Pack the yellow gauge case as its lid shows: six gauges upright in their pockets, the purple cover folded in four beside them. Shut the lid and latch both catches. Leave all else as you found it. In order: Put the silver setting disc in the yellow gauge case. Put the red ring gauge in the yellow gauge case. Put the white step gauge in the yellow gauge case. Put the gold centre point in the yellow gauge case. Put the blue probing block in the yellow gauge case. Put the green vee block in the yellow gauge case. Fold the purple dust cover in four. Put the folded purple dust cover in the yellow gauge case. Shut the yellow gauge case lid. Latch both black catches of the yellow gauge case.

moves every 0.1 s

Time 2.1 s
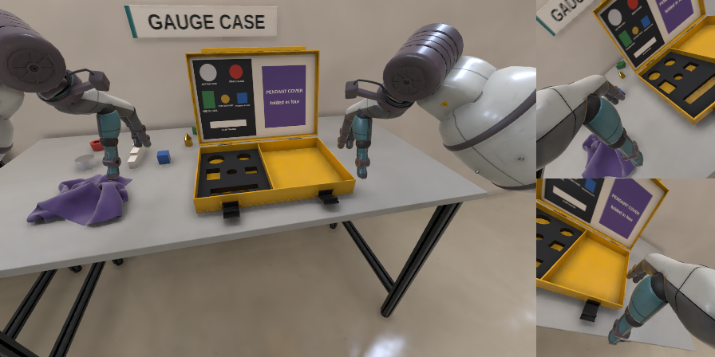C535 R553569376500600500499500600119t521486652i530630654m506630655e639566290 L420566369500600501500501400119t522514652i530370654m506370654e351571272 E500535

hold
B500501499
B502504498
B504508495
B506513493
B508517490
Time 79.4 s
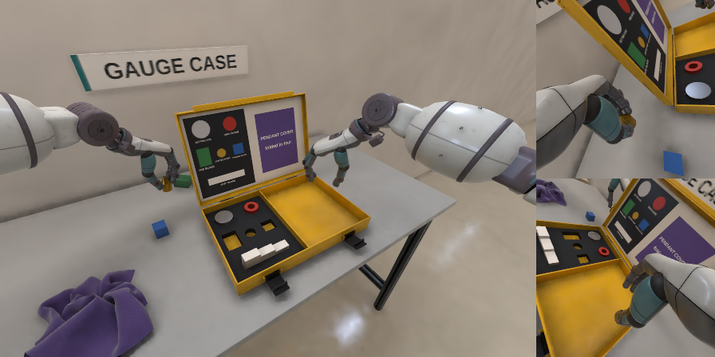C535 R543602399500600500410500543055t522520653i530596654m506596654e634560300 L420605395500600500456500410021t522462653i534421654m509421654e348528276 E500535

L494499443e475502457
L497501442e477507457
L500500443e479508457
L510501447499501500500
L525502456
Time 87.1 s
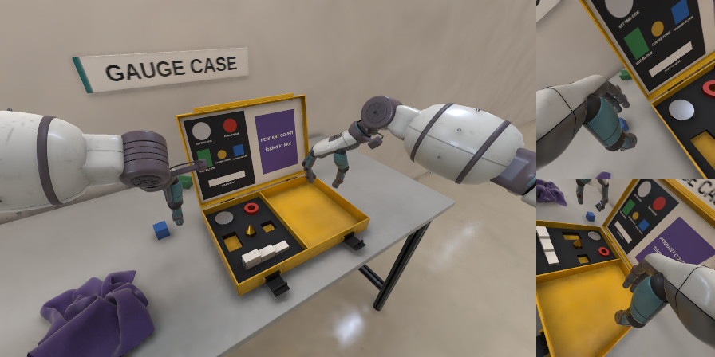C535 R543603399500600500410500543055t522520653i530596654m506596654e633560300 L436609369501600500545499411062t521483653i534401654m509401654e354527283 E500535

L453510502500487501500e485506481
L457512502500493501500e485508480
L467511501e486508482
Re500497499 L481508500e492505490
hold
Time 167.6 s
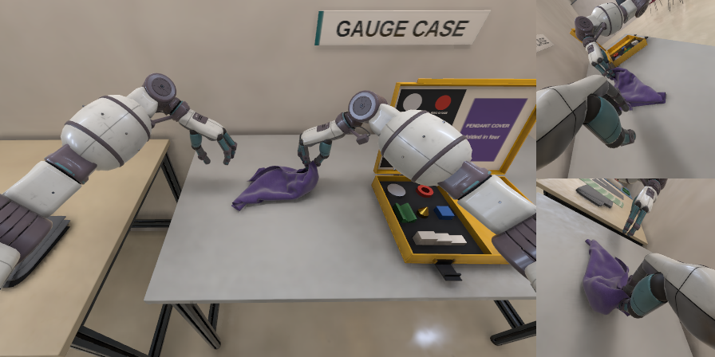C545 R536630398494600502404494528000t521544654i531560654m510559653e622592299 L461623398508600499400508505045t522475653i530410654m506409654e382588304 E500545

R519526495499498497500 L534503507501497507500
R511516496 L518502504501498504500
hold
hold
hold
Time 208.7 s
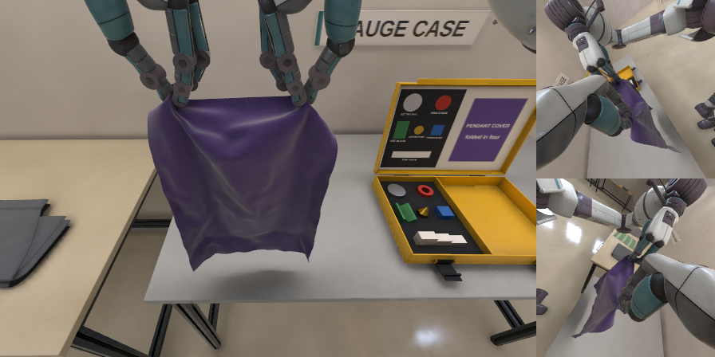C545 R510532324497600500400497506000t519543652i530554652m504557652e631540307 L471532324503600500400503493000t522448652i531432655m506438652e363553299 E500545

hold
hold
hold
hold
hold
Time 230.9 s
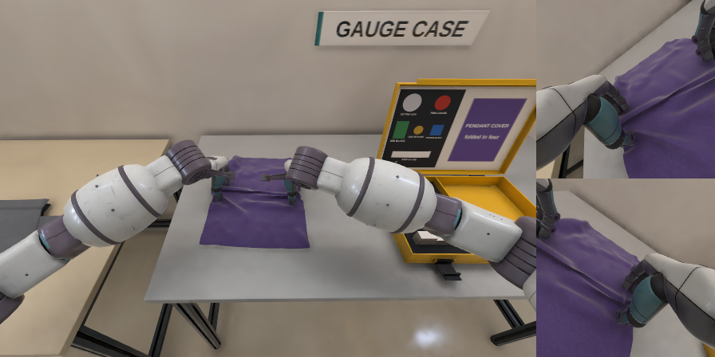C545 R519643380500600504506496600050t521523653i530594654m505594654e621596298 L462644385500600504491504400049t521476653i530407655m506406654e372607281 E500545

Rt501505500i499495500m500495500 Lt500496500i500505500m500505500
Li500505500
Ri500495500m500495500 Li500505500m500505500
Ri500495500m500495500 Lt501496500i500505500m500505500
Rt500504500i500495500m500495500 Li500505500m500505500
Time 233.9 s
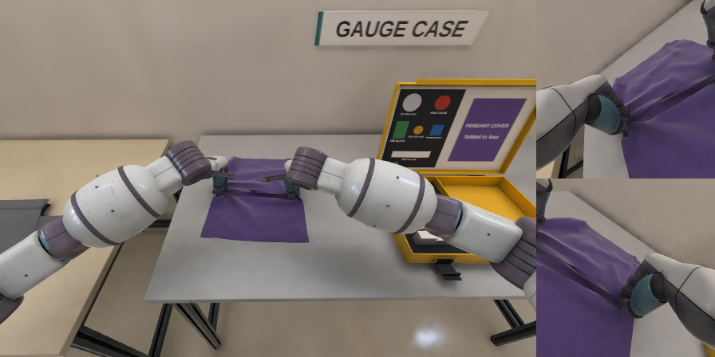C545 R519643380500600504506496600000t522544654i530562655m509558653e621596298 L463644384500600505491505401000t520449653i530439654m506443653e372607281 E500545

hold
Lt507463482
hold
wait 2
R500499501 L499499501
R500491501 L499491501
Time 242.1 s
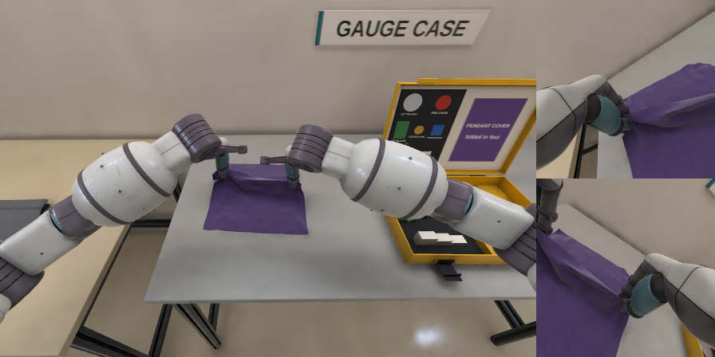C545 R520629380501600504506496600000t522544654i530562655m510559653e622590300 L465629388499600505507505400000t523453654i530435655m510438655e378603289 E500545

hold
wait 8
R499490495 L499490493
R498480490500499500500 L497480486
R498470487500498500500 L496470481
R498468485499498500500e504487504 L496469478499500500500
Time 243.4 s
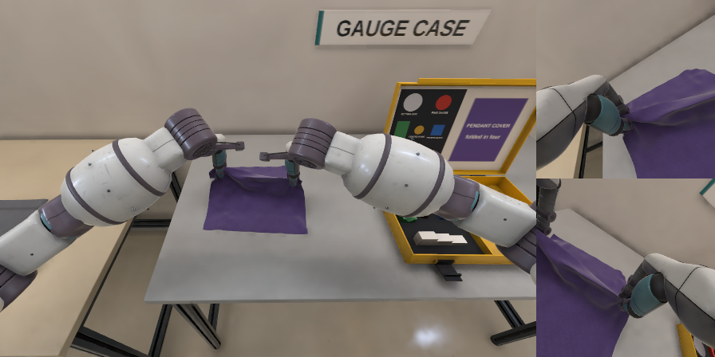C545 R519622376500600504504496600000t522544654i530562655m510559653e623588300 L464622383499600505507505400000t522453654i530434656m510438655e375601288 E500545

R498467483499498500500e504485505 L496468476
R497469481e503486505 L496469475
R498470479499498500500 L498470472498500500500
R498471476 L498470470
R499473472499499500500 L498472466e491488499
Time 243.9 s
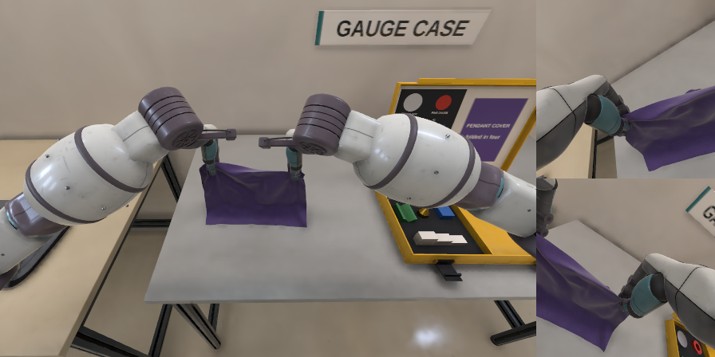C545 R518606366500600504501496600000t522544654i530562655m510559653e625582302 L462606370500600504507504400000t522453654i530434656m510438655e371596288 E500545

R500475469499499500500 L499474463e490489498
R501475467 L500475462e492490499
R500476467499499500500 L500477462e493490500
R500476467499499500500 L500477462e488478501
R500477468499498499500e502487504 L500477463e483466502
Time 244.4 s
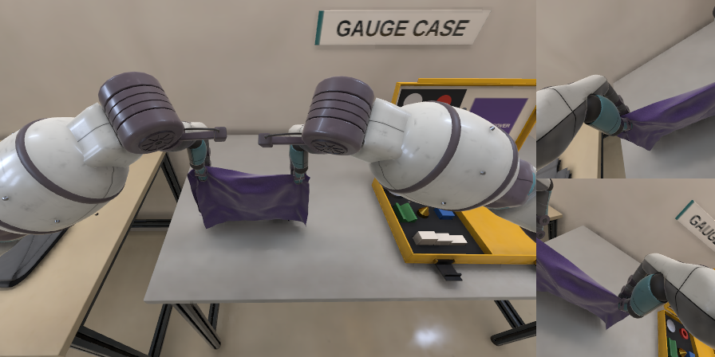C545 R518594350499600504499496600000t522544654i530562655m510559653e627578302 L462594351500600504507504400000t522453654i530434656m510438655e365590286 E500545

R500480471e504480505 L499479468e483463502
R500485477e505476505 L500485474e486469502
R500492488e504482503 L500492485499500500500e492481501
R500497496 L500497495
hold
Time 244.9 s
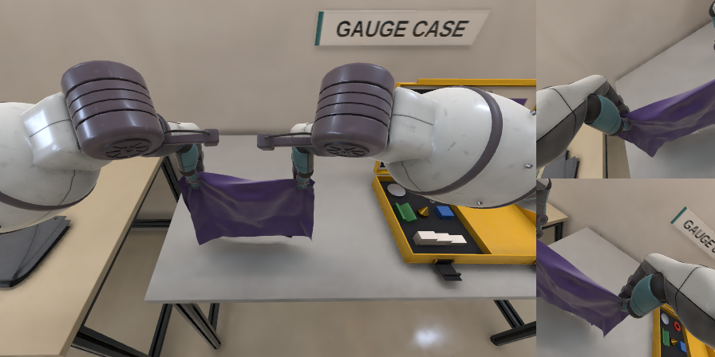C545 R518587340500600504498496600000t522544654i530562655m510559653e629570304 L462588340500600504507504400000t522453654i530434656m510438655e359578287 E500545

hold
hold
hold
hold
hold
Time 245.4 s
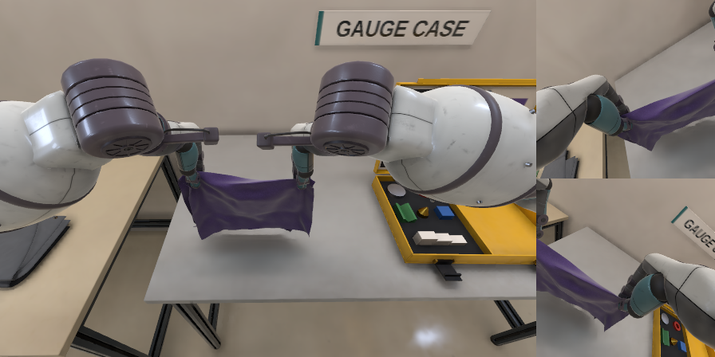C545 R518587340500600503498497600000t522544654i530562655m510559653e629570304 L462588340500600503507503400000t522453654i530434656m510438655e360578287 E500545

hold
hold
hold
hold
hold
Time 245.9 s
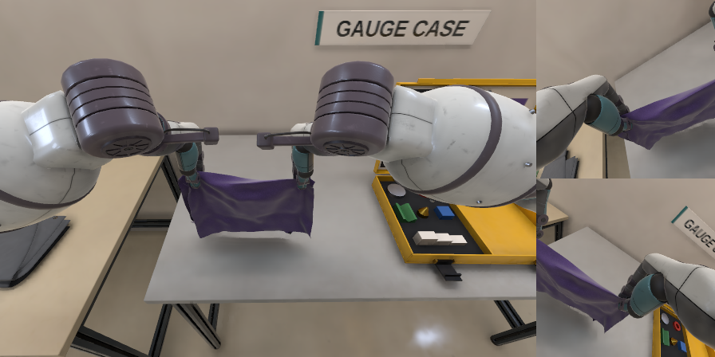C545 R518587340500600503498497600000t522544654i530562655m510559653e629570304 L462588340500600503507503400000t522453654i530434656m510438655e360578287 E500545

R500511500 L500511500
R500523502 L499522502
R498529512499500500500 L497528512499500500500
R496525525498500500500 L495525525498501500500
R494523534497500500500e494507503 L493523535497501500500
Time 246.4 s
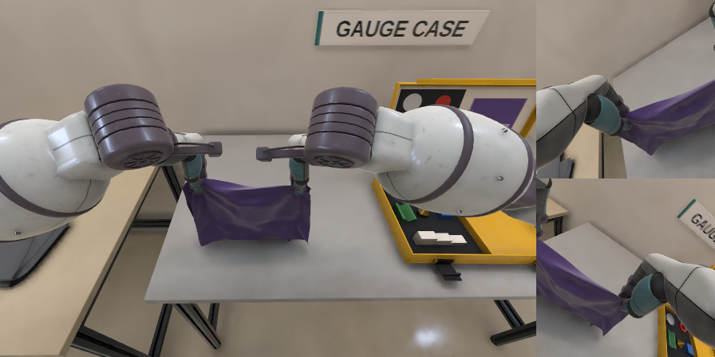C545 R518597345501600502498498600000t522544654i530562655m510559653e628575303 L461597345499600502507502400000t522453654i530434656m510438655e359582284 E500545

R494522538497500501500e493505504 L493522538497501499500
R495522539497500501500e492506504 L494522538497501499500
R496523538497500500500e490508505 L495523538497501499500
R496526538496500500500e489508506 L497525539496501499500
R498529539495501501500 L498528539495501499500
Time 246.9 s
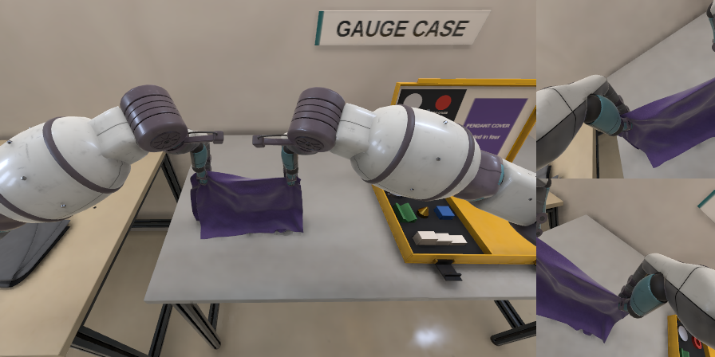C545 R515609364501600494498506600000t522544654i530562655m510559653e623578305 L458609364500600494505494400000t522453654i530434656m510438655e362585286 E500545

R498531539495501501500 L498530539495501499500e513507511
R499532538494501500500 L499531538494501499500e515506512
R499530534494501500500 L499530535494500500500e516506513
R500529531494500501500 L500528532494500499500
R500530529494500501500 L500529529494500499500
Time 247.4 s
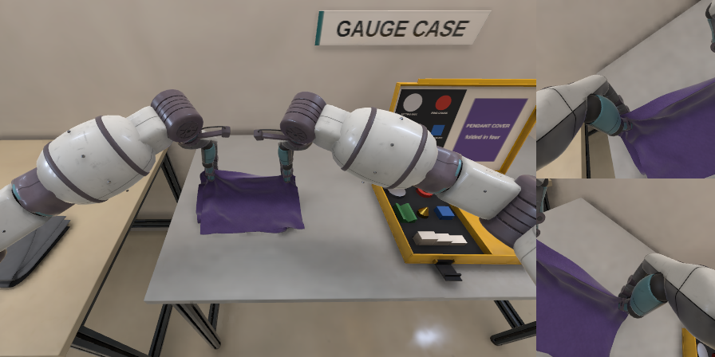C545 R514624381500598482499518598000t522544654i530562655m510559653e615582309 L458624381500598482504482402000t522453654i530434656m510438655e370589292 E500545

R501529527493500500500 L500528527494500499500
R500526525494500500500 L500527525494500500500
R500524522495500500500 L500525523495500500500
R499521519496500501500 L501521519496500500500
R500517515497500500500e490502505 L501517514497500500500
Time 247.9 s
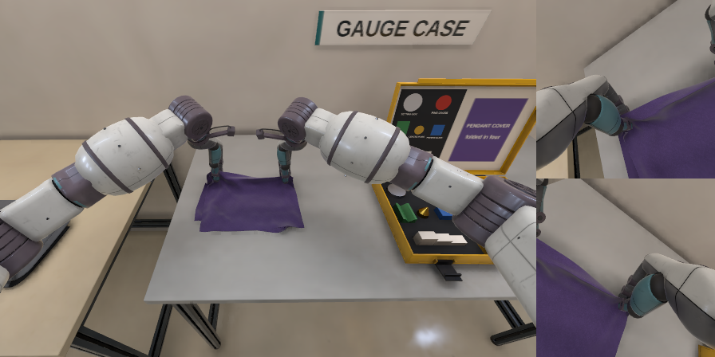C545 R514637393500596471499529596000t522544654i530562655m510559653e607586312 L458637393501596472504472404000t522453654i530434656m510438655e379592299 E500545

R500510508e495500503 L500510508
hold
hold
hold
hold
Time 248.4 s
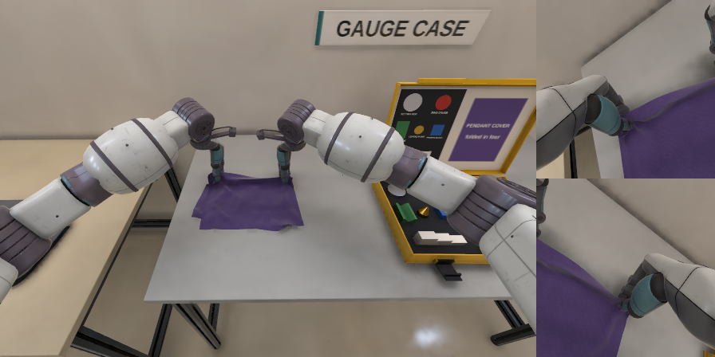C545 R514639395501596470499530596000t522544654i530562655m510559653e605586313 L458640395501596471504471405000t522453654i530434656m510438655e381593300 E500545

hold
L500500501t503466485i499522490m497510494
L500499502t501489494i500502497m497495498
L500499503t499515499i500481499m498477500
L500499503t499524500i499478500
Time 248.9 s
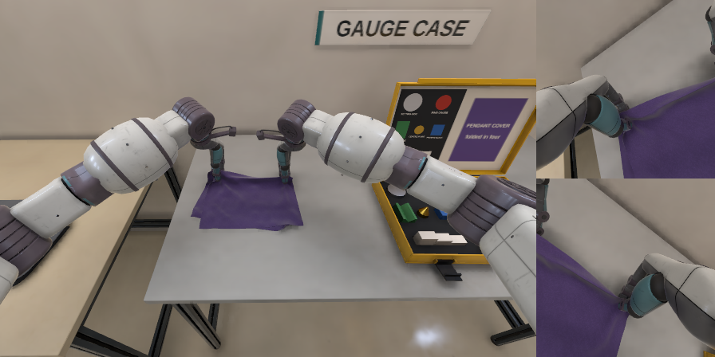C545 R514640395501596470499530596000t522544654i530562655m510559653e605586313 L458639395501596471504471404000t522451652i530431654m506432654e381593300 E500545

L500499503t499527501i499475500m499475501
L500499503t499513500i500489500m499488500
Lt500503500
L499498502500501500500
L500488501501504499500i500501500
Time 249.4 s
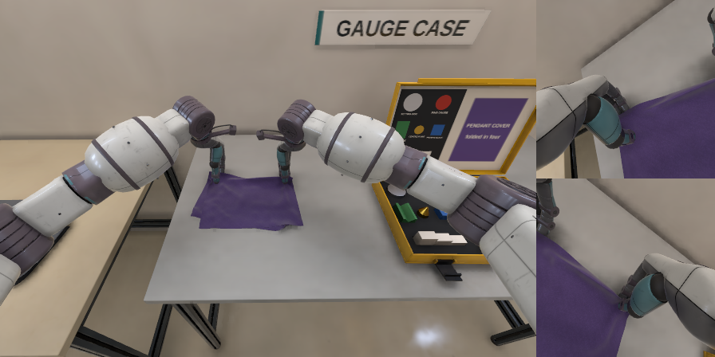C545 R514640395501596470499530596000t522544654i530562655m510559653e605586313 L458639397501596470503470405046t521475653i530409655m505409655e382592301 E500545

L500476501502508499500e493487502
L500469499503511500500
L501469497502513500500
L502476493502515499500
L501483489502516498500
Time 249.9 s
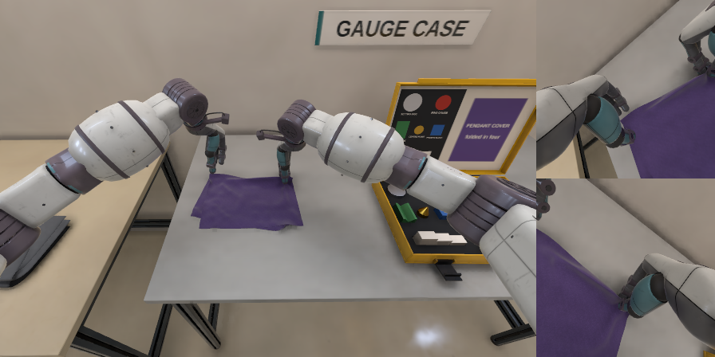C545 R514640395501596470499530596000t522544654i530562655m510559653e605586313 L458626396496597475485475405045t521475653i530409655m505409655e378586301 E500545

L500493483502517497500
L501499480502518496500
L501503477502519496500
L502503477503520496500
L502503477503520496500
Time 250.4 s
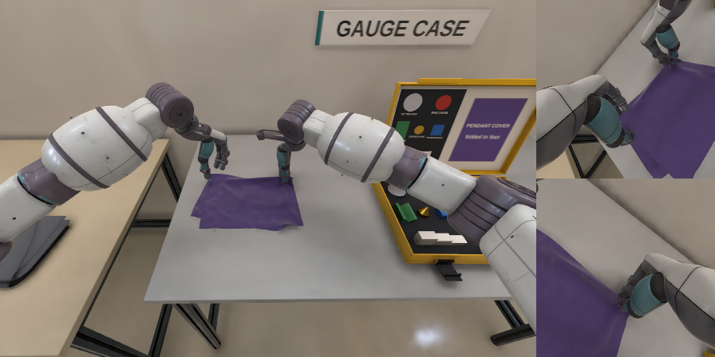C545 R514640395501596470499530596000t522544654i530562655m510559653e605586313 L458625386493598482454481414045t521475653i530409655m505409655e370587293 E500545

L502502478502519496500e484499484
L501503478502519496500
L501503478502519496500
L501503477502519496500
L501502477501520496500
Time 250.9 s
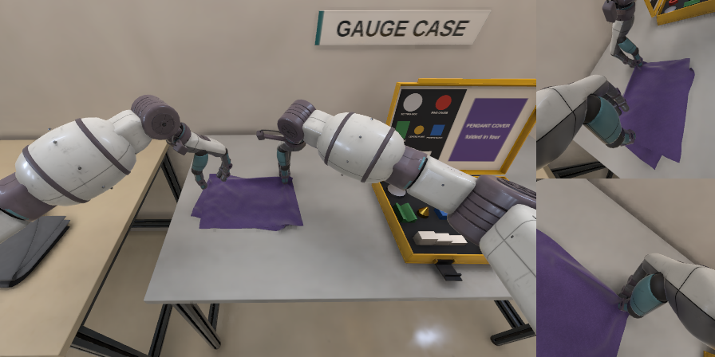C545 R514640395501596470499530596000t522544654i530562655m510559653e605586313 L459626375494599489426488433045t521475653i530409655m505409655e363587286 E500545

L501503477501520496500
L501503478502519496500
L501503477502519496500
L501502478502520496500
L501503478502520496500
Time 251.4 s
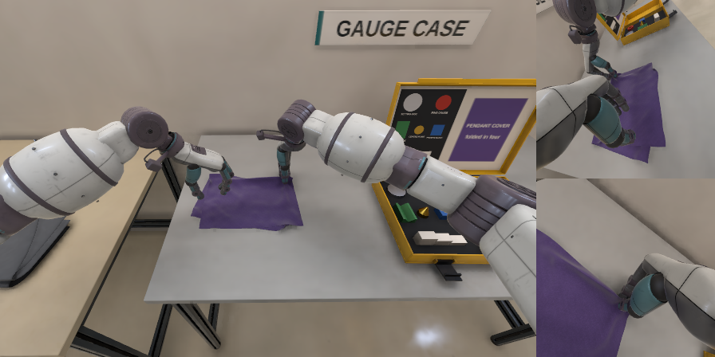C545 R514640395501596470499530596000t522544654i530562655m510559653e605586313 L460627364497600495408496462045t521475653i530409655m505409655e359588279 E500545

L501504478502519496500
L501503478502519497500
L501502478502519497500e496499495
L501502482501516497500
L500502487500512498500
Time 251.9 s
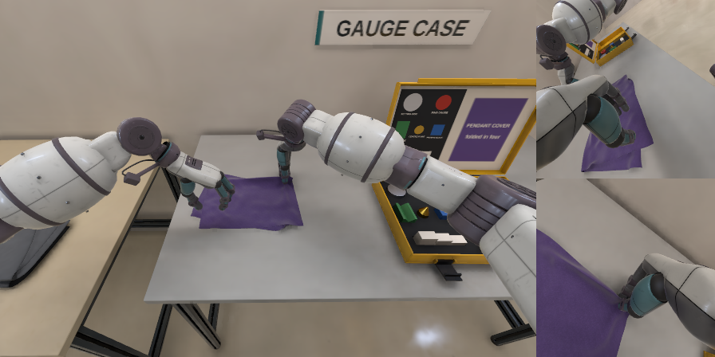C545 R514640395501596470499530596000t522544654i530562655m510559653e605586313 L461628353502600500400502494045t521475653i530409655m505409655e356589275 E500545

L500501493500507499500
hold
hold
hold
L500511499
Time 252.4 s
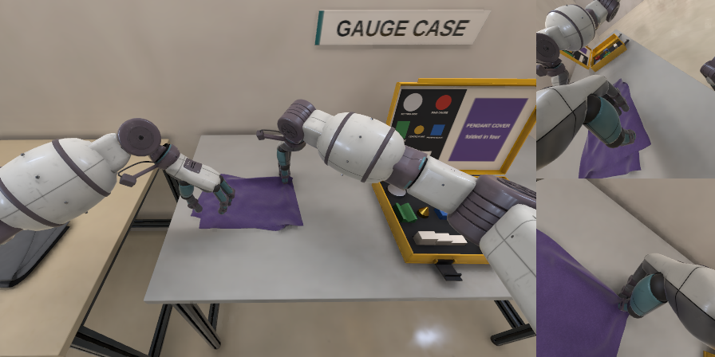C545 R514639395501596470499530596000t522544654i530562655m510559653e605586313 L461629351503600500400503500045t521475653i530409655m505409655e356589275 E500545

L501522498500500499500
L501529498
L500527499500500499500
L500523499
L500518499
